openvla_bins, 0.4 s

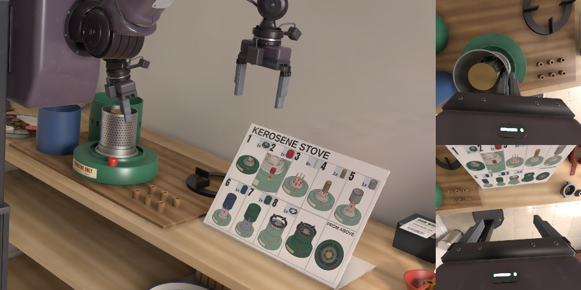R 93 -110 1435, -13 95 29, 72 29 -63, 110. L -269 -81 1873, 11 90 41, 52 30 -80, 3. Base. Camera 703, 12 -95 -29

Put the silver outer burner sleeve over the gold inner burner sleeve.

128 128 128 128 128 128 255 128 131 129 128 127 128 0 128 128 128
